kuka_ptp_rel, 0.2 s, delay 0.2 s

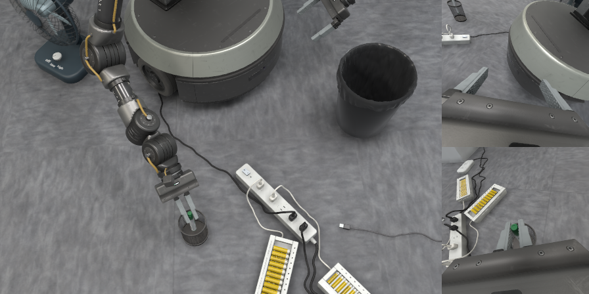R joints -9 25 9 80 -5 -22 -149, 486 -552 152, 76 -27 -59, -33 -94 0, 14. L joints 75 37 -130 99 -16 28 -149, 344 136 262, -40 -70 -59, -87 50 0, 110. Torso joints 242. Camera 918 -801 1386, -37 33 -87, 73 68 -5

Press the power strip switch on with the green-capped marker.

R: PTP_REL {A1 -1.95, A2 1.34, A3 1.22, A4 7.93, A5 -4.78, A6 -4.30, A7 2.66}
R: GRIP(0.0)
